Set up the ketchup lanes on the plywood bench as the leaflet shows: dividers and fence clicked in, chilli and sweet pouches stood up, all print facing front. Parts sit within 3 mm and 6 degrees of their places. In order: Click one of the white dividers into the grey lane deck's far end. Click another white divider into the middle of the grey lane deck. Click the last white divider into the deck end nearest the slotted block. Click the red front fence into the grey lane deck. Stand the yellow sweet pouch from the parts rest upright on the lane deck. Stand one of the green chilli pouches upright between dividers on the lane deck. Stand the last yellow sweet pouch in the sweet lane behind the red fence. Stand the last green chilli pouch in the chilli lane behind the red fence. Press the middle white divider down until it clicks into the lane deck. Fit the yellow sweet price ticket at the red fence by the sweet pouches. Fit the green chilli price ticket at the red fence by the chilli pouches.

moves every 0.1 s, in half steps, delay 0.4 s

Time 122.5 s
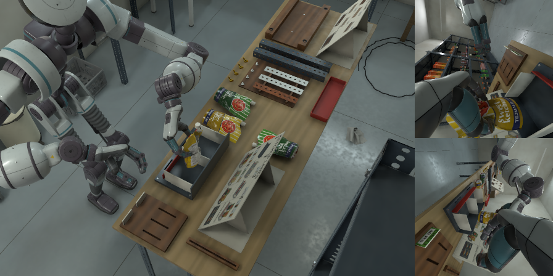C554 R431826448566552446563499577034t521531653i530585654m505585654e274791415 L482824475562571468541505591047t523482654i530415655m506413655e482834613

L504582491500506500500
L502580499
L498564501
L498546501
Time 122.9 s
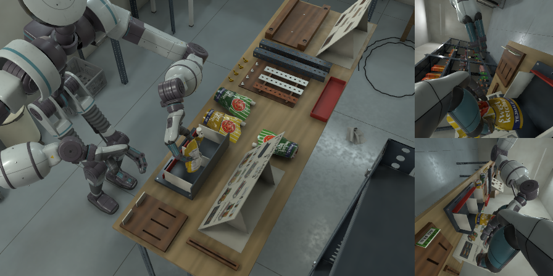C554 R431826448566552446563499577034t521531653i530585654m505585654e274791415 L483829472561571465546505589047t523482654i530415655m506413655e481836613

L498528501
L498520501
L500508500
L500502500
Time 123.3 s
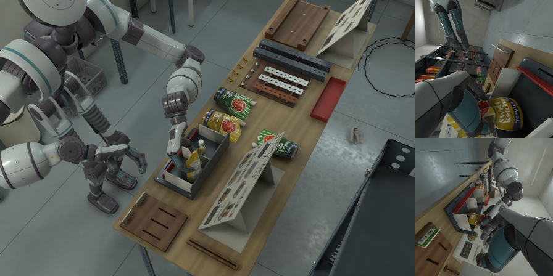C554 R431826448566552447563499577034t521531653i530585654m505585654e274791415 L483846470560572464548505588047t523482654i530415655m506413655e476842617

hold
hold
hold
L500498500m500503500
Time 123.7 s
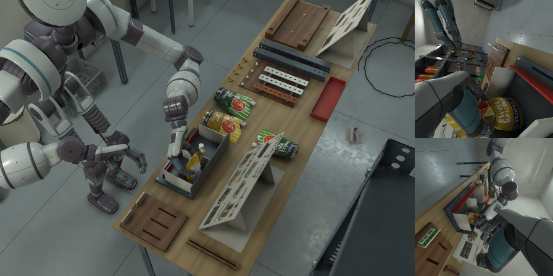C554 R431826448566552446563499577034t521531653i530585654m505585654e274791415 L483850470560571463548505588047t523482654i530415655m506413655e474844618

Lt498498501i500496502m500495502
L501498502t498515501i500478502m500476502
Lt499528499i500461499m500469501
L502498503t500527497i499466497m501467497
Lt500521496i499475496m501475497
L502496503t500507498m500487498
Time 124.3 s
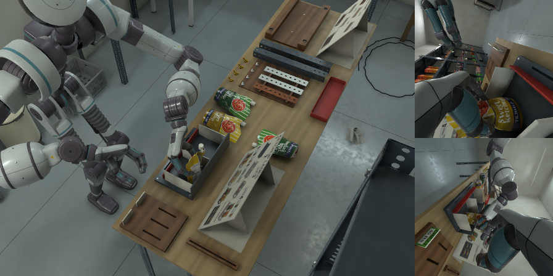C554 R431826448566552446563499577034t521531653i530585654m505585654e274791415 L483850470560571463548505588055t522485654i530411657m505408656e475844618

L502494503i500496499m500497499
L502492503
L501492502t500499500i500501500
L501490502
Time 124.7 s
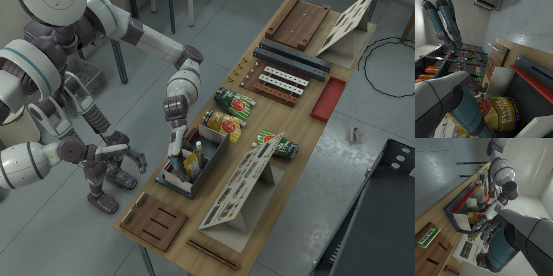C554 R431826448566552446563499577034t521531653i530585654m505585654e274791415 L484850471560571463548505588119t521515651i530371654m506370655e475844619

L501490502
L501490502
L500492500
L500494500
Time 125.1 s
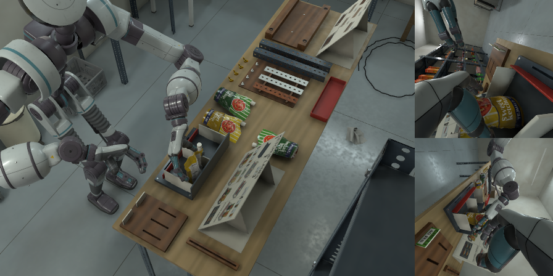C554 R431826448566552446563499577034t521531653i530585654m505585654e274791415 L484848471560571463548505588119t521514652i530371654m506370654e475844619

hold
L500498500
hold
hold
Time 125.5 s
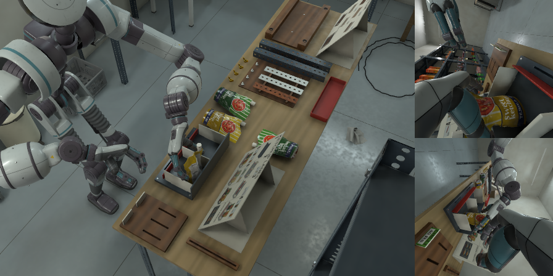C554 R431826448566552446563499577034t521531653i530585654m505585654e274791415 L484846472560571463548505588119t521514652i530371653m506370654e476843619

hold
hold
hold
hold
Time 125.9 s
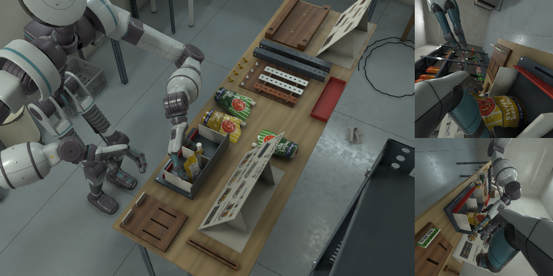C554 R431826448566552446563499577034t521531653i530585654m505585654e274791415 L484846472560571463548505588119t521514652i530371653m506370654e476842619

L498500501
L493492504
L486484508
L480474514
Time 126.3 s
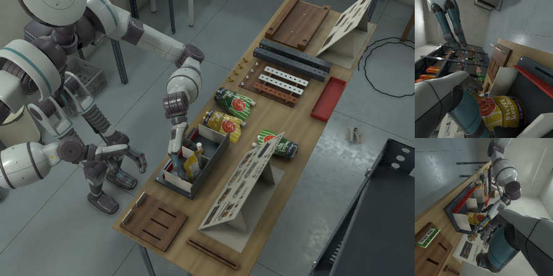C554 R431826448566552446563499577034t521531653i530585654m505585654e274791415 L484846472560571463548505588119t521514652i530371653m506370654e476842619

L475470517
L475468517
L476472514
L484480509
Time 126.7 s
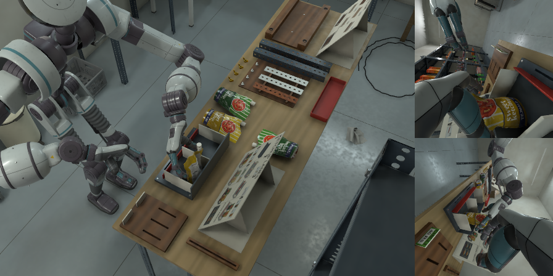C554 R431826448566552446563499577034t521531653i530585654m505585654e274791415 L483845472560571463548505588119t521514652i530371653m506370654e476842619

L493488504
L498496501
hold
hold
